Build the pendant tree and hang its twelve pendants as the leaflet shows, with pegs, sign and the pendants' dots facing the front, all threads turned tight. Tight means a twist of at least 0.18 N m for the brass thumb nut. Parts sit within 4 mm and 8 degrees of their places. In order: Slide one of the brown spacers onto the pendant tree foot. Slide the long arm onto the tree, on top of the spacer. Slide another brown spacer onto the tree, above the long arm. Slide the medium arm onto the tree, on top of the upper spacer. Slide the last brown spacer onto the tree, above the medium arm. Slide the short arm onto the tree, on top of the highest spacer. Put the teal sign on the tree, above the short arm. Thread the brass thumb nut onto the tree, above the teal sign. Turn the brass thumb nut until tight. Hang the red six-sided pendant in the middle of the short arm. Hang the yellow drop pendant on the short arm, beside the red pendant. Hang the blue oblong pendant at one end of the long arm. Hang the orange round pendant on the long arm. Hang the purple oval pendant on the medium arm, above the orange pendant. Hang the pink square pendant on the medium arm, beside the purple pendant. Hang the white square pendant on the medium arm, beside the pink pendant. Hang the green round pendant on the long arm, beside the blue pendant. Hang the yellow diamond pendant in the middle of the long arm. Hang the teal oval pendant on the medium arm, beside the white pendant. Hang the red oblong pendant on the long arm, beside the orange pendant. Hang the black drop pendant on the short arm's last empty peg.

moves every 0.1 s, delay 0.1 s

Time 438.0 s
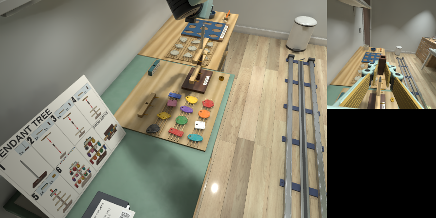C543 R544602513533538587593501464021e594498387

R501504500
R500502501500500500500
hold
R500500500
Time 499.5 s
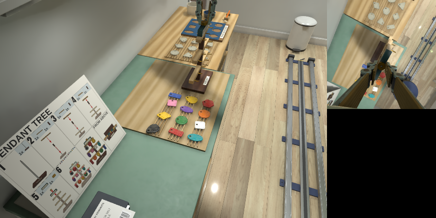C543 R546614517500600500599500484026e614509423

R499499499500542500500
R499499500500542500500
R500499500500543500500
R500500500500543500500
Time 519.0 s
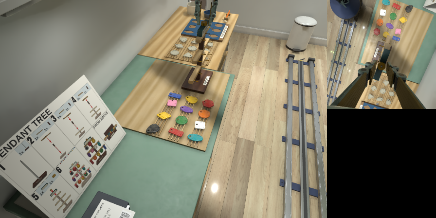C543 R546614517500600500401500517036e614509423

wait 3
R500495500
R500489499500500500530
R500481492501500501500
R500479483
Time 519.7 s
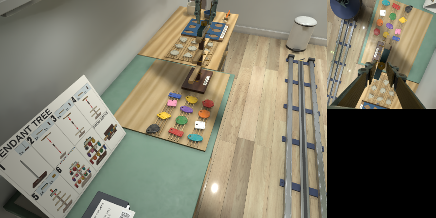C543 R546611517500600500401500517043e615507421

R502485468501499501500
R504498458501499501500
R506514452501500501500
R506524452501502501500
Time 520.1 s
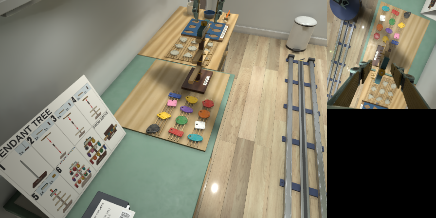C543 R547608504498600502401498516066e619494409

R506534456500503500500
R507539460500503500500
R506544465500503499500
R506547469500504499500
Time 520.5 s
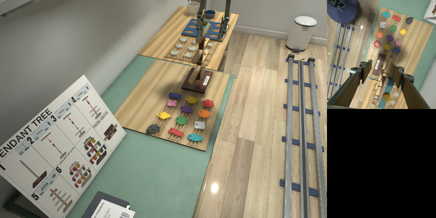C543 R550623486497600505402496520066e621488399

R505550474500505499500
R505552478500505499500
R505553482500506499500
R504554485500506499500
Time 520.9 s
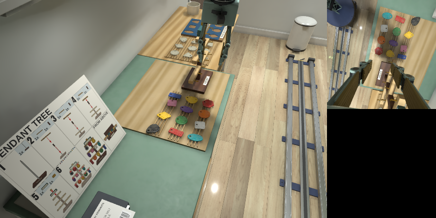C543 R552644475499600506404498527066e616490400

R504555488500507499500
R502556491501507499500
R502554496501508499500
R502549498501508499500
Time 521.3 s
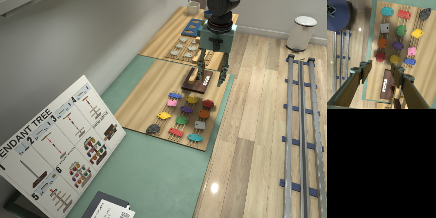C543 R553667471502600507407499536066e608499406

R502537500501506499500
R501524500501504499500
R501511500
hold
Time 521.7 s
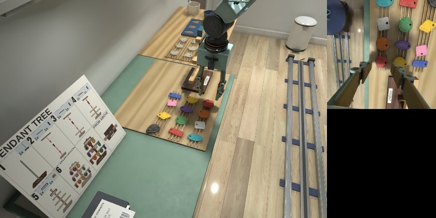C543 R554680471504600507410501544066e603506410

hold
hold
R500504501500501500500
R500509501500502500500
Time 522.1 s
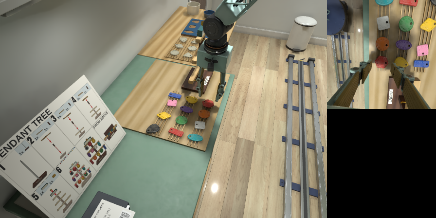C543 R554681471504600508410500544066e603506410

R501517502500503500500
R501521503500503500500
R501521503500503500500
R501517502
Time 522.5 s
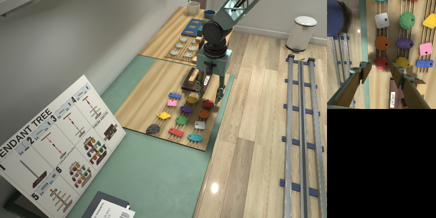C543 R554688472505600507412501548066e600511414

R501510500
R501505500
R500502500
hold
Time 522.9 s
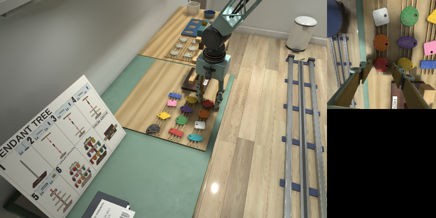C543 R554692472505600507413500549066e599513415

hold
R500500500500500500486
hold
hold
hold
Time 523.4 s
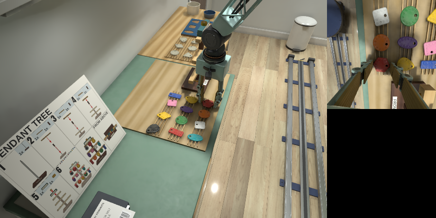C543 R554692472505600507413500549056e599513415

hold
hold
R500500500500500500495
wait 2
R500497500
R500492499
R501484499501499502500
R502476499501497504500
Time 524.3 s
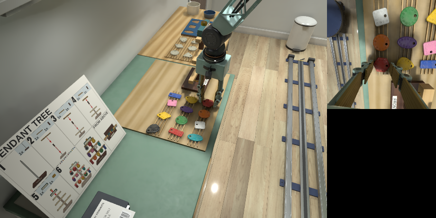C543 R554690472504600508412500548056e600510414

R507467500501495508500
R511461501500494512500
R514459505501494514500
R515458510501495514500
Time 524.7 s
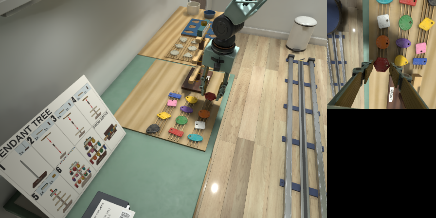C543 R558676472491599510410488542056e614497408

R515459515501496513500
R514459519502497513500
R512459522503497514500
R510460525504498514500
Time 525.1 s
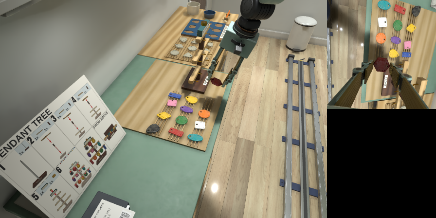C543 R563659478472595512412470536056e631486405

R508462528504499514500
R507464529505499514500
R506466530506500515500
R504469530506501515500
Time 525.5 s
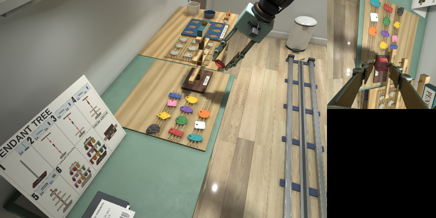C543 R567644489454587518419451532056e644482405

R502474528506501515500
R501478526507501515500
R500482524508502516500
R499484522509502516500
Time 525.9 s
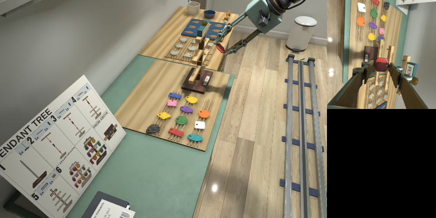C543 R568633501438575525431433529056e651482408

R496490520509502517500
R495494517510503517500
R493498514510503517500
R491502509509503515500
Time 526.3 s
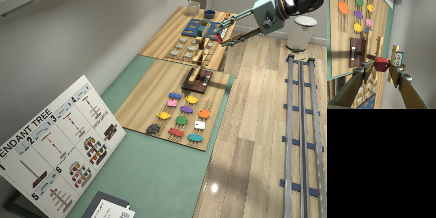C543 R567629509425555536449417521056e653486415

R491505506506502512500
R491505503504501508500
R494504501
hold
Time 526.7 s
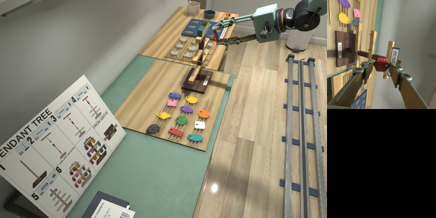C543 R564630511419541542462409515056e651492422

hold
hold
hold
R498501500
R496501500500500501500
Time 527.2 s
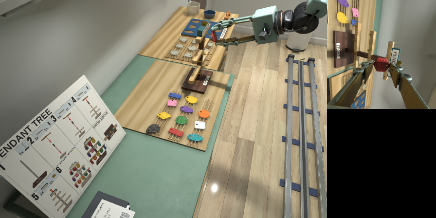C543 R563630511419541542462409515056e650492423

R494503501
R493504502
R493504503500499501500
R494504502
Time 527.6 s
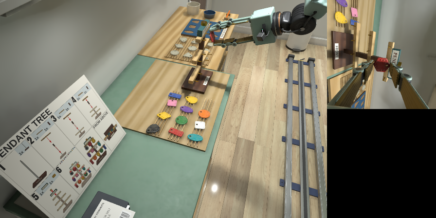C543 R561631512418540542463408515056e649494424

R496504502501500505500
R496504502503501508500
R496504502505500512500
R497504501505499513500
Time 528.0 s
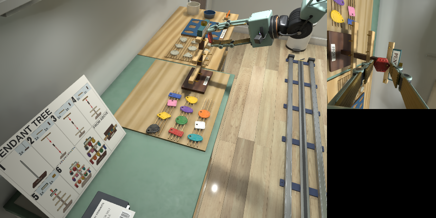C543 R559633513416533543469406513056e647499430

R497504502506500514500
R496503501505500514500
R496503502505500513500
R495503502505499511500
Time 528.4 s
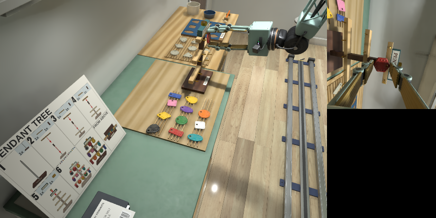C543 R557634513412515545487401506056e644511441

R495502501504499509500
R496502501502500506500
hold
hold
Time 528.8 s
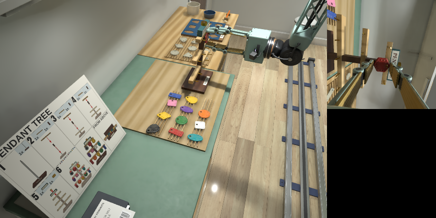C543 R556635514411504545497400502056e642518446

R500499500
hold
R500500500500500500510
R500500500500500500507
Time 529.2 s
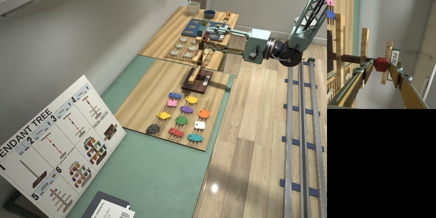C543 R556635514411504545497400502056e642518446

hold
hold
hold
hold
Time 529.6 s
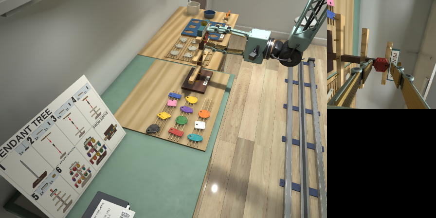C543 R556635514411504545497400502063e642518446

R503500498
R508500496
R515499492498499498500
R518499489496498496500
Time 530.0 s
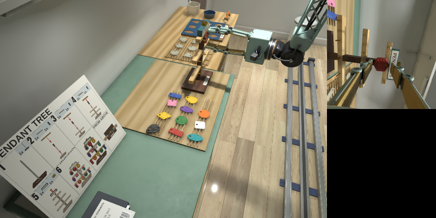C543 R559635512411505545496400503063e644517446

R518498486492497492500
R514500485489496488505
R509499482487495485500
R506500479487495483500
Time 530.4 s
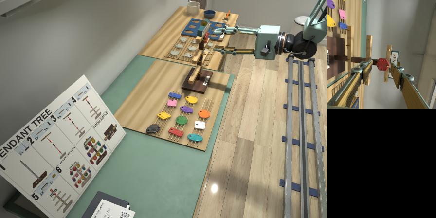C543 R565635506410522539483403515067e651504437

R503500476487494482500
R500501474488494482500
R496504473488495482500
R490506471489495481500
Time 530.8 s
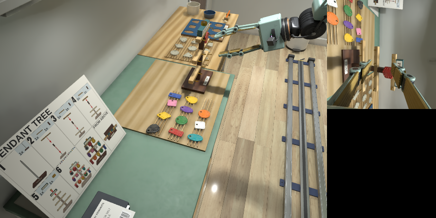C543 R565636495416547526460413529068e653491422

R486508470490495481500
R482512471490495481500
R478516474491496481500
R475518478492496481500
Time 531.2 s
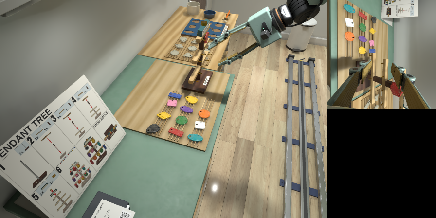C543 R558640484430570513438431536068e646485411

R474521481494497483500
R473523484495498484500
R473525486496498485500
R473525490497498485500
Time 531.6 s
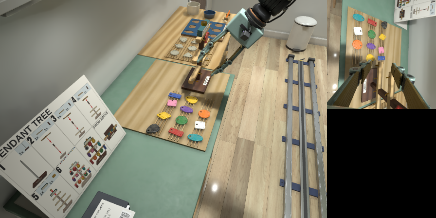C543 R547649477447585505423449538068e632488408

R474528492497499485500
R475530495498501485500
R476532497499501485500
R479533499501502484500
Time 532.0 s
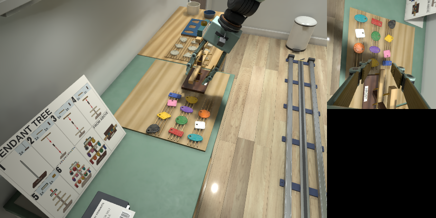C543 R536661475466594501414469539068e616497410

R484534502502504483500
R489532503503506483500
R496531505505508483500
R502526504506509484500
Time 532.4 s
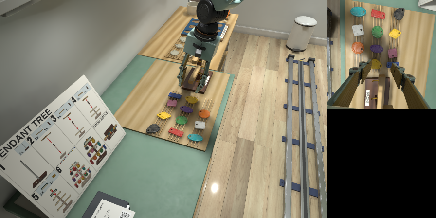C543 R531675476490599504411489545068e600509411

R506520503507510486500
R508513503507510488500
R507507501506508491500
R504503500504506495500
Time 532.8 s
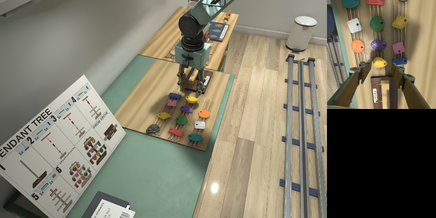C543 R533681478508599512417499556068e591516410

R503501500
hold
hold
hold
R501504500
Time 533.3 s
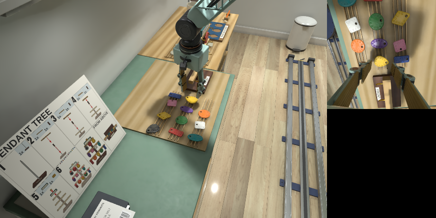C543 R534681478509599514418500558068e590516409

R501510501501500499500
R502517503
R503521504
R504519504
